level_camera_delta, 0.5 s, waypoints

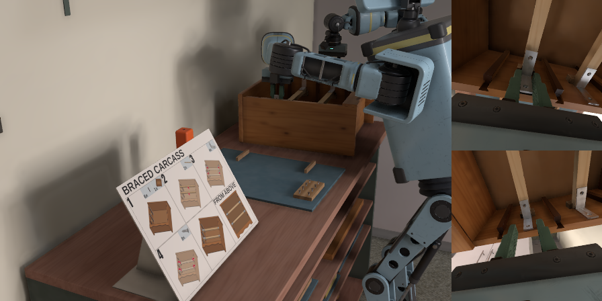R 438 531 2250, 2 100 5, -92 0 39, 34. L 183 573 1987, -1 100 -1, 91 0 -41, 19. Base. Camera 750, -1 36 93, 100 2 0

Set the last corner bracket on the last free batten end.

R500500500 L495515491501501500481 B500500500
